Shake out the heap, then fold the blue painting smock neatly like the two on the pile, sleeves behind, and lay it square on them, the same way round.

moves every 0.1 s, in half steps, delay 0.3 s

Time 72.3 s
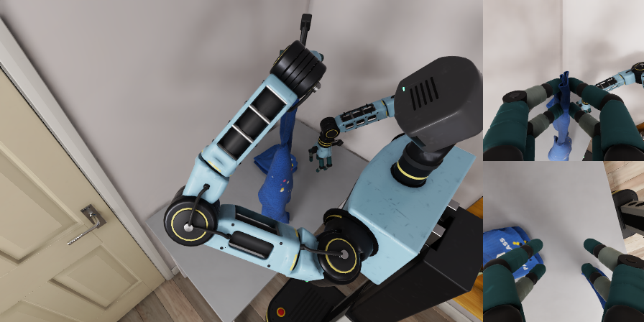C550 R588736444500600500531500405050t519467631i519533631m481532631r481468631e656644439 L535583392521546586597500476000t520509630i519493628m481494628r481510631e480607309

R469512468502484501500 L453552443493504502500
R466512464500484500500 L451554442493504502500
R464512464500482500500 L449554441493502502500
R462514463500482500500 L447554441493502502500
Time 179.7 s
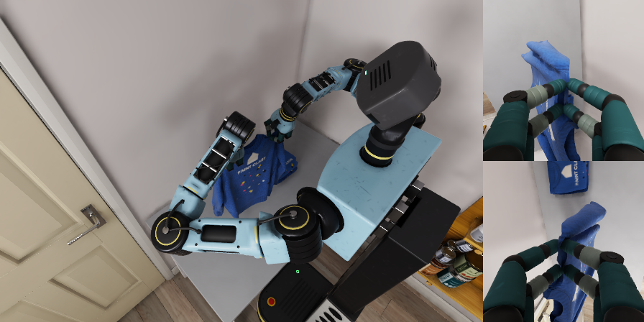C550 R530668426478593530554537425000t519490629i519506628m481508628r481492628e600629457 L487668395478593530446463576000t519511629i519496626m481493628r481507629e464643317

R482472526505500504500 L482472526
R490480516 L490480516
L495488507
R499494502
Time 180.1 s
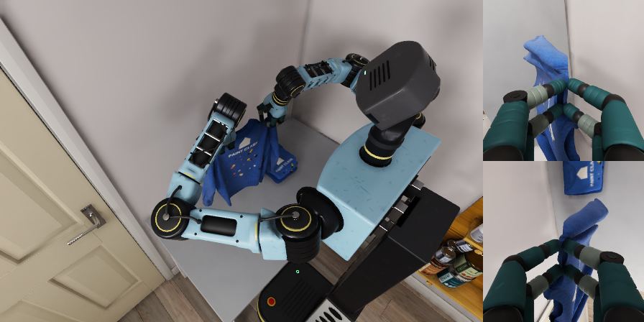C550 R524659435477591533554541426000t519490629i519506628m481507628r481492628e599626457 L481659404476591533447460574000t519511629i519496626m481493628r481507629e464639323

hold
L503498499502500501500
hold
hold
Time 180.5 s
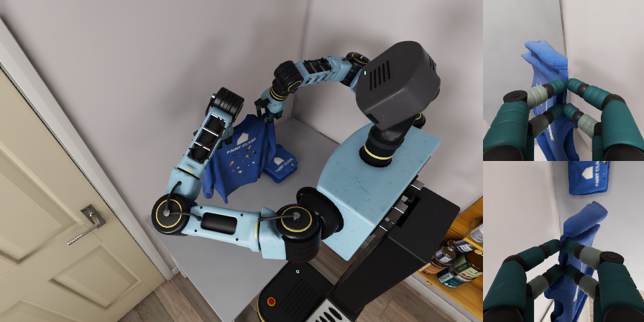C550 R522656438476591534553542427000t519490629i519506628m481507628r481492628e599625457 L479656406476591534447458574000t519511629i519496626m481493628r481507629e464638324

hold
hold
hold
hold
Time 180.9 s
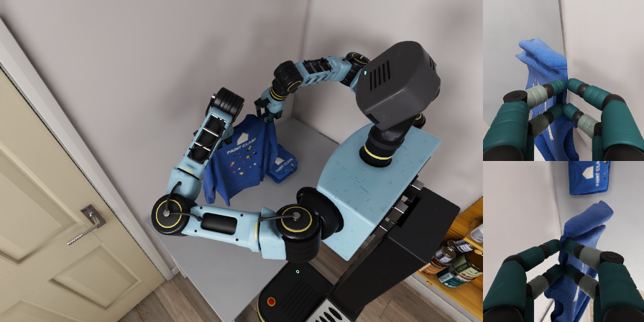C550 R522656438476591534553542427000t519490629i519506628m481507628r481492628e599625457 L479656407475591534447458574000t519511629i519496626m481493628r481507628e464638324

hold
hold
hold
hold
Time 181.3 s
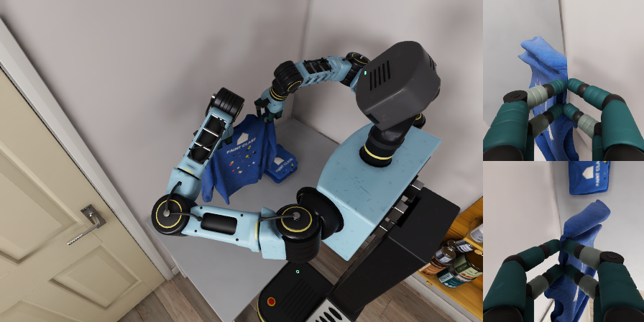C550 R522656438476591534553542427000t519490629i519506628m481507628r481492628e599625457 L479656407475591535447458574000t519511629i519496626m481493628r481507628e464638324

hold
hold
hold
hold
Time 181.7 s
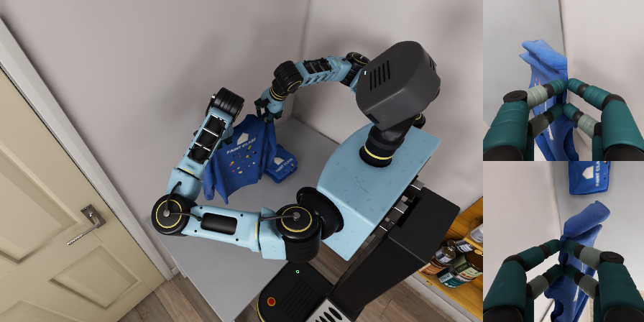C550 R522656438476591534553542427000t519490629i519506628m481507628r481492628e599625457 L479656407475591535447458574000t519511629i519496626m481493628r481507628e464638324

hold
hold
hold
hold
